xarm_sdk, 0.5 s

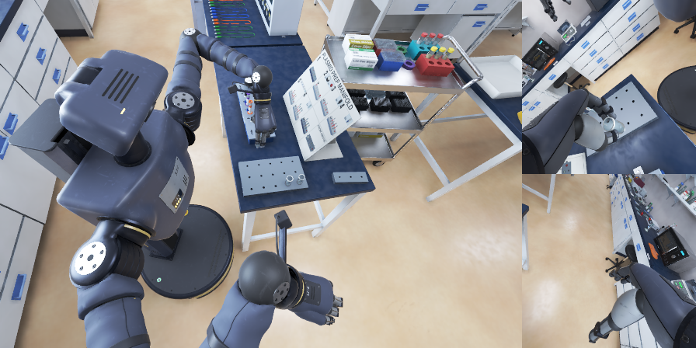R 484 -201 1109, 0 0 -100, 100 0 0, 96, tips 15 -12 123, 21 106 124, 4 106 125, -13 107 122, -28 104 102. L 304 314 954, 0 0 -100, -36 93 0, 17, tips 14 -30 124, 23 -61 125, 6 -63 125, -10 -42 56, -22 -42 51. Base. Camera 349 -263 1663, -1 51 -86, 98 17 9
right.set_servo_cartesian([483.9, -200.7, 1109.4, -179.9, 0.0, 89.9])
right.set_gripper_position(850)
right.move_thumb(14.9, -12.0, 123.1)
right.move_index(21.1, 105.6, 124.2)
right.move_middle(3.9, 106.3, 125.3)
right.move_ring(-12.5, 106.7, 121.6)
right.move_little(-28.1, 104.4, 102.2)
left.set_servo_cartesian([303.7, 313.8, 954.1, -179.8, 0.2, -159.0])
left.set_gripper_position(154)
left.move_thumb(14.3, -29.9, 124.4)
left.move_index(23.4, -61.3, 125.3)
left.move_middle(6.1, -63.3, 125.2)
left.move_ring(-9.8, -41.8, 56.3)
left.move_little(-22.0, -41.7, 51.0)
base.move(0.0, 0.0, 0.0)

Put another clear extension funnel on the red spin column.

right.set_servo_cartesian([484.2, -200.5, 1109.6, -180.0, 0.0, 89.9])
left.set_servo_cartesian([253.7, 426.2, 986.1, -180.1, 0.0, -149.2])
left.set_gripper_position(24)
left.move_thumb(15.3, -41.0, 121.4)
left.move_index(22.6, -56.6, 124.2)
left.move_middle(6.0, -58.6, 123.5)
left.move_ring(-9.9, -41.9, 56.3)
left.move_little(-21.8, -42.0, 50.8)
